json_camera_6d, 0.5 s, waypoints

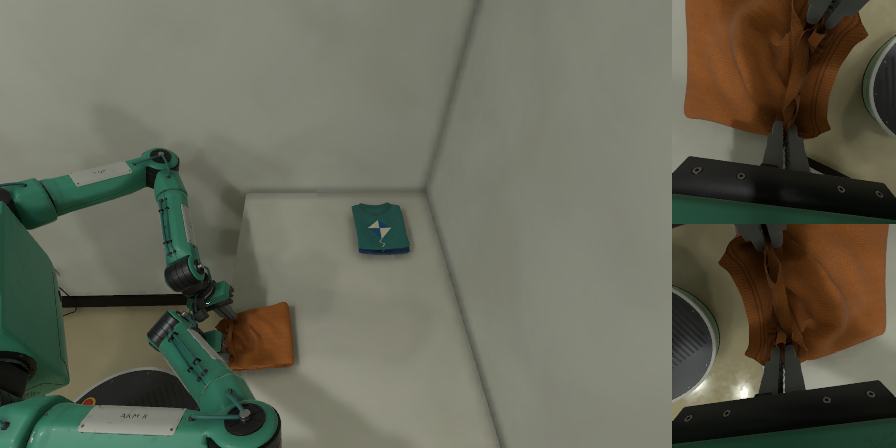R -293 347 999, 32 55 77, 94 -29 -19, 4. L -298 259 1084, 35 65 67, -93 34 15, 4. Base. Camera 1018, 4 -68 -73
{"right": {"position": [-0.293, 0.347, 0.999], "rotation": [-0.125, -0.785, 0.606, 0.938, -0.293, -0.185], "gripper": 0.004}, "left": {"position": [-0.298, 0.259, 1.084], "rotation": [0.128, 0.676, -0.726, -0.928, 0.340, 0.153], "gripper": 0.004}, "base": [0.000, 0.000, 0.000]}

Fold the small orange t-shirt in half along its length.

{"right": {"position": [-0.290, 0.348, 1.001], "rotation": [-0.125, -0.784, 0.608, 0.939, -0.290, -0.182], "gripper": 0.000}, "left": {"position": [-0.295, 0.259, 1.086], "rotation": [0.129, 0.675, -0.727, -0.929, 0.338, 0.149], "gripper": 0.000}, "base": [-0.001, 0.000, 0.000]}
